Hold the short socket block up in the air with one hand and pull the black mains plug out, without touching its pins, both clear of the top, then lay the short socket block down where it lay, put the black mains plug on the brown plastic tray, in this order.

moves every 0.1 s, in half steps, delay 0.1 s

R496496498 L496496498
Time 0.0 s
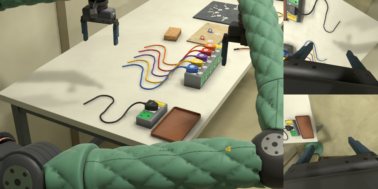C531 R574651534500600500594500466110e563638416 L460667618500600500406500534110e335630610

R493496501500498500500 L500498496501496498500
R489498504502494501500 L505500489504490497500
R480500510503488504500e505506518 L513504477508476493500
R468502516503482504500e507510523 L521506466514460489500
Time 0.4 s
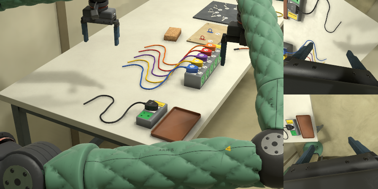C531 R572651535499600501596502471110e564639416 L462668616502600503403501525110e335629610

R460506523504476506500e506506525 L529510458517450484500
R454506527505472507460e504500524 L535514450519440480460
R451508528507470508460 L537518447517436475500
R453508528507470508460 L535516450516438472500
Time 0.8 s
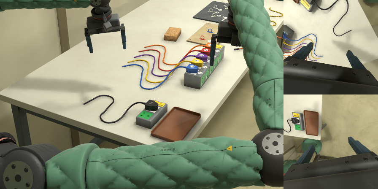C531 R563653541493600504599507490095e564640420 L469672606511598519402514484106e337625608

R453510528508468506460 L533518449515436469500
R454510527508470506480 L533520449513438469500
R454510527510470507500 L535522450510438465500
R457512526510470507500 L533520454510440461500
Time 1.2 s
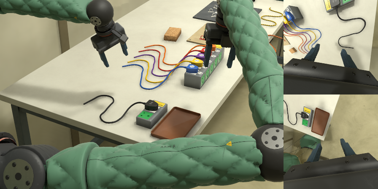C531 R554656547487599507598512513054e565640423 L477677596521591536426539445070e343621606

R457512524510468507500e500490518 L531522455509442458500
R459512525511470505500 L529524458506444456500
R457512524511470505500 L530524457505446453500
R461516521511470505500 L527526458503448453500
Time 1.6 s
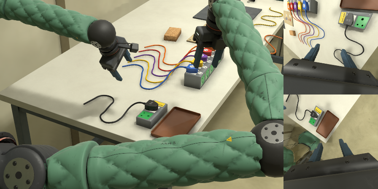C531 R545659553481598511592514537054e565639425 L485682587530580551470559425070e351622604

R463514522511470505500 L527528458502450450500
R463516522512470503500 L526530459502450445500
R464516520513470504500 L525530461501454443500
R464518518513472504500 L525528463499458442500
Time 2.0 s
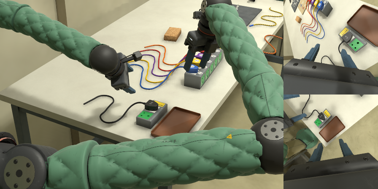C531 R538664557475596514581512558054e565640428 L491689578538566565522561424070e362630604

R464518518513472504500e500500513 L525532463497460441500e559568497
R466518519513470504500 L524534465498462439500
R469516518514470502500 L520532468496464438500e557570492
R467520517514470502500 L521536466496466436500e562538481
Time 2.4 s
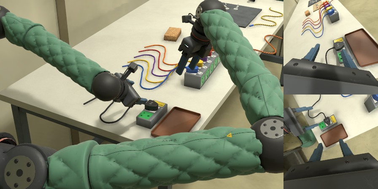C531 R532668562469593517566508575054e566640430 L496697571544549575566539436070e373644603

R471520515514474502500 L519534469495472437500e560498471
R474516512514476502500 L516530472496478445500e559482466
R480510508511482501500 L510520480496484458500e548484470
R486506506506488501500 L504512487498490472500e535494479
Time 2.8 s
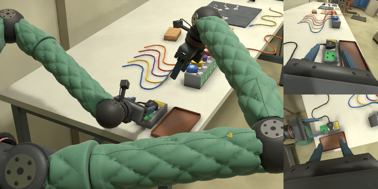C531 R527673565464591520552501586054e566642431 L500704565547534582585506448070e384641597

R491502505504494502500 L501506494498494486500e521502488
hold
hold
hold
L498496499501500498500
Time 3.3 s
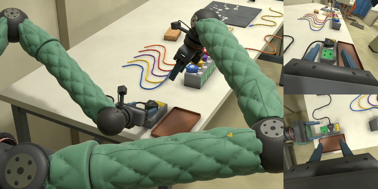C531 R526673566463591521549500587054e566642431 L501705565547531583587500451070e386640595

hold
R495494497
hold
R495494497
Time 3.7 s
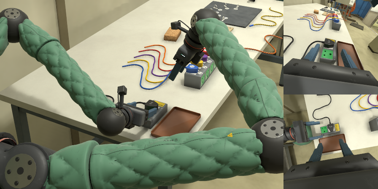C531 R526673565463591521549500587054e566642431 L501705565547531583587499451070e386640595

hold
hold
L502508505e511488490
L506520512e517474484
L510532520e517494488
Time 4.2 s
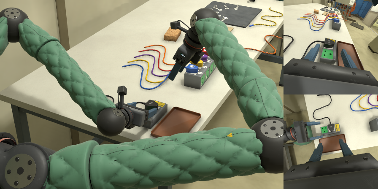C531 R526673565463591521549500587054e566642431 L501706566547531583587499451070e388637594

L514540527499500502500
L514536531
L515524529
L514512527
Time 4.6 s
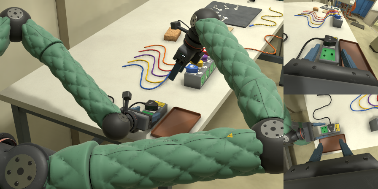C531 R526673565463591521549500587054e566642431 L505714572547531583587500451070e389641594

L513502524
L508498520
L506498514e505504498
hold
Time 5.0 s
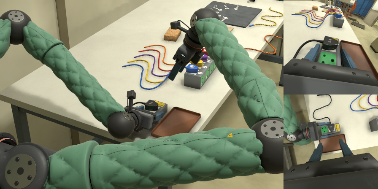C531 R526673565463591521549500587054e566642431 L508716577547531583587500451070e388641594

L499496502
hold
L496496498500500500460
L497496496502500501460
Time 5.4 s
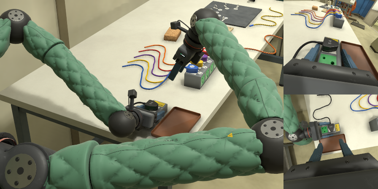C531 R526673565463591521549500587054e566642431 L508716578547531583587500451070e388641594

L498496499502500501460
L498496499500500500460
L498496499501500498490
L498496499501500498490
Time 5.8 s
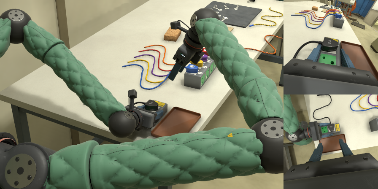C531 R526673565463591521549500587054e566642431 L508716577547531583587501451060e389641594

L496496498500500500490
hold
L498496499
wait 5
L496496498
L495494497
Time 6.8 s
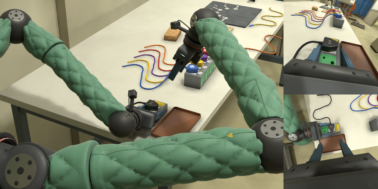C531 R526673565463591521549500587054e566642431 L508716577547531583587501451060e389641594

hold
L496494498
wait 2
R492498503 L498488499
R486502506 L498480499
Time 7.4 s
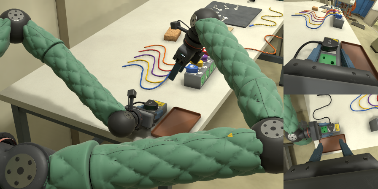C531 R526673565463591521549500587054e566642431 L508716577547531583587501451060e388640594

R473510514 L496468498
R463516522 L497454496
R453520528e499482539 L498444499e493476497
R447524532e496480545 L498438499e493470497
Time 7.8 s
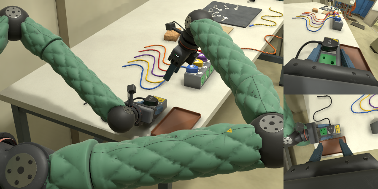C531 R520676569463591521549500587054e566639437 L508708577547531583587501451060e386636594

R449522531e496482545 L498438499e493474497
R457518526 L496448498e495482497
R472510517 L498464499e499492497
R482506509 L498476499e501496498
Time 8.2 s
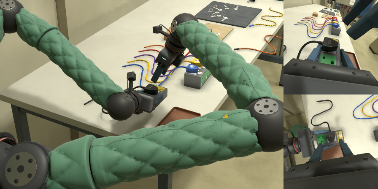C531 R511681575463591521549500587054e565636443 L508698577547531583587500451060e384630594

R489502504
L497492496
hold
hold
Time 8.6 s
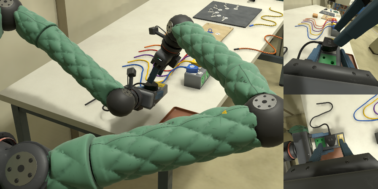C531 R509682577463591521549500587054e565635445 L508696577547531583587501451060e383629593

R492510503
R484524506503502499500 L498496499
R480536506 L497496501
R479538507
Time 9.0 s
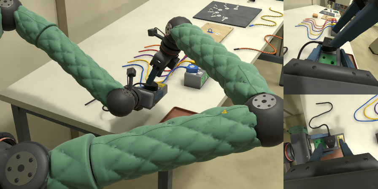C531 R507686578464591522550499587054e565636446 L508696577547531583587501451060e383629594

R484528506
R490514502
R494502499
hold
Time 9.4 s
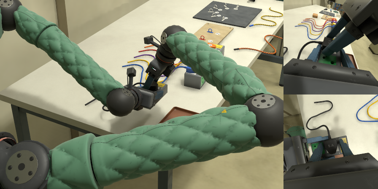C531 R505692579464591522550499587054e565637448 L508696577547531583587501451060e383629594

R498496499500500500460
R498496499500500500460
R496496498500500500460
R496496498500500500460
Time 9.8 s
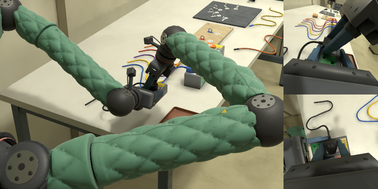C531 R504692579463590522550499587039e565637448 L508696577547531583587501451060e383629594

R496496498500500500490
R496496498500500500490
R496496498500500500490
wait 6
R496490498e498496508
R496484498e497490505
R496472498
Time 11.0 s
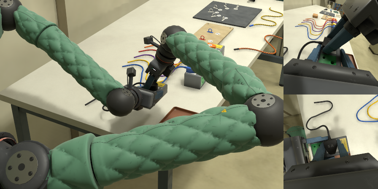C531 R504691579464591522550499587039e565636448 L508695577547531583587501451060e383628593

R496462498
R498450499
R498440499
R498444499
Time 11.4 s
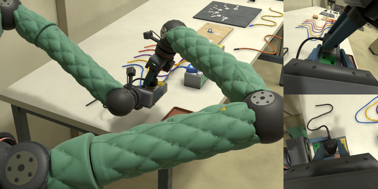C531 R505683579464590522550499587039e564634447 L508695577547531583587501451060e383629593

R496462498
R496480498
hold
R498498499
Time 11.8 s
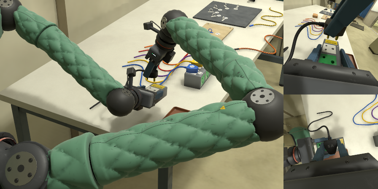C531 R504679579463590522550499587039e564633447 L508696577547531583587501451060e383629594

hold
hold
L497504496501500498500
L499514497504500497500
L498532499506500496500
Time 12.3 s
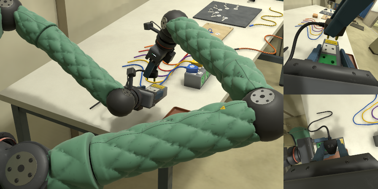C531 R504679579463590522550499587039e564633447 L508697577547530583587500451060e384630593

R498496499 L497548501509500495500e526536497
L498558499509500495500e529542496
Re499496506 L498560499509500495500e529544496
L498548499506500496500e523540498
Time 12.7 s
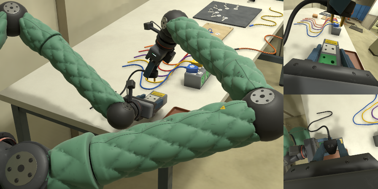C531 R505679579463590522550499587039e564633447 L508708577548524584587501451060e389637593

L498532499504500497500e516530499
L497518496
L497508496500500500510
hold
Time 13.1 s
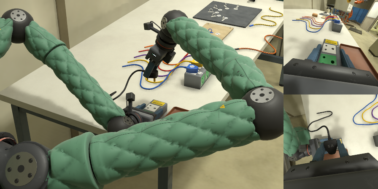C531 R505679579463590522550499587039e564633447 L508715577548521585587500451060e391640593

hold
hold
hold
hold
L494494490
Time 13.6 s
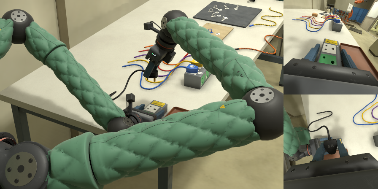C531 R505679579463590522550499587039e564633447 L508715577548521585587500451070e391640593

L485490480
R497496496 L476484462
R501498494 L469478445e512486488
R511504483497500501500 L461474430e524450469
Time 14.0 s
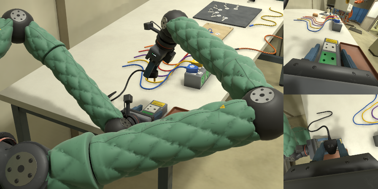C531 R505679579463590522550499587039e564633447 L505713572548522585587500451070e391638592

R519514469492500503500 L454472420e525446467
R532526453488498503500 L451472417496500503500e519466474
R540538444483498503500 L451476418494500504500e521452466
R542548440480498504500 L452478421492500503500e521458466
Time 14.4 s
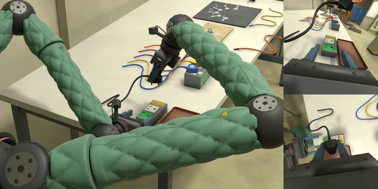C531 R510684571462591516549506587039e566638441 L495708555549523584587501450070e396626584

R543556439479498503500 L452476419492498503500e518478477
R540564446479500501500e508544479 L459482433491498505500e516476477
R536570449481500502500e510550485 L467484449494500504500e517460466
R530564457483498503500 L480490468e514474476
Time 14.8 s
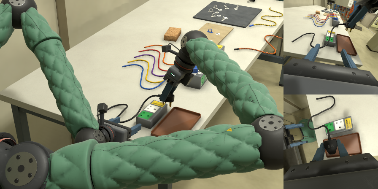C531 R520697559459591502549520585039e567648434 L486704539548529583587500450070e398617578

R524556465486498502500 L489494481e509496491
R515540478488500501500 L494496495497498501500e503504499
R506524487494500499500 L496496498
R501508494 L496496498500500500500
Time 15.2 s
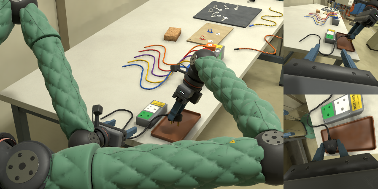C531 R525709553458590493548529583039e568651432 L484704536547531583587500451070e399616577

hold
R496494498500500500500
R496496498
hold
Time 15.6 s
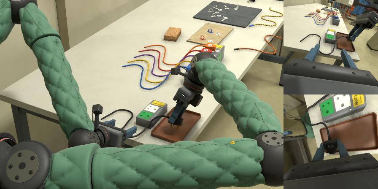C531 R525710552458590492548529583039e568651432 L484704536547531583587500450070e399616577

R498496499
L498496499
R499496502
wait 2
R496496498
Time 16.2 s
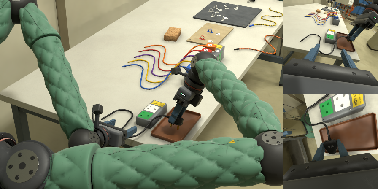C531 R525710552458590492548529583039e568651433 L484703536547531583587500450070e399616577

hold
R496500498
R498508499
R498516499
R498522499
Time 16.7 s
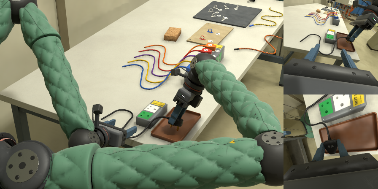C531 R525712552458590492548529583039e568652433 L484703536547531583587500450070e399616577

R497520496
R497512496
R498504499498500499517
hold
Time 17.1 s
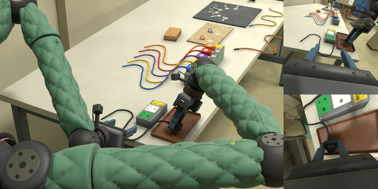C531 R525715552458590492548530583045e568653433 L484703536547531583587500450070e399616577

R498500499500500500500
hold
R496496498
hold
hold
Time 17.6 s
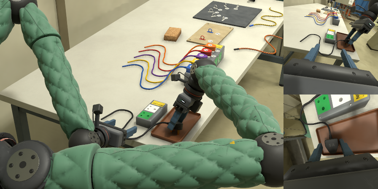C531 R525716552458590492548530583056e568653433 L484703536547531583587500450070e399616577

hold
R500490500
R504480500
R511464501
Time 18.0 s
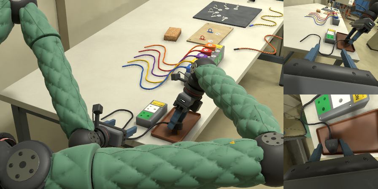C531 R526714552458590492548530583056e568653433 L484703536547531583587500450070e399616577

R515448501
R518428504e498482504
R520416505e497478510
R518416504e497478510
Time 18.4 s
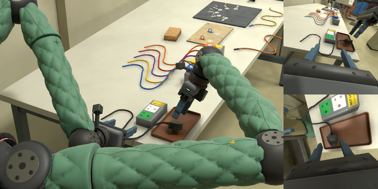C531 R530700553458590492548530583056e568650433 L484703536547531583587500450070e399616577

R514426502e497482510
R509444500e498486508
R504464500
R500482500
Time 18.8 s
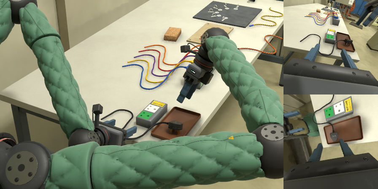C531 R533689554458590492548530583056e567646433 L484703536547531583587500450070e399616577

hold
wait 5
R497496496
hold
hold
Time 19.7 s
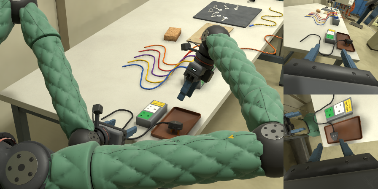C531 R533688554458590492547530583056e567646433 L484703536547531583587500450070e399616577

hold
hold
hold
hold
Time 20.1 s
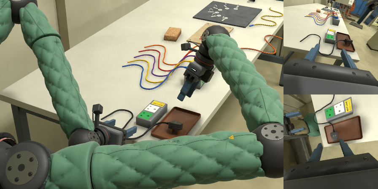C531 R533688554458590492547530583056e567646433 L484703536547531583587500450070e399616577

hold
hold
hold
hold
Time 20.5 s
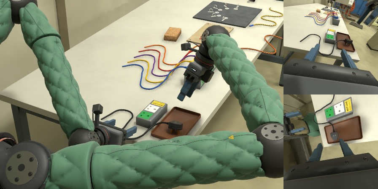C531 R533688554458590492547530583056e567646433 L484703536547531583587500450070e399616577

done
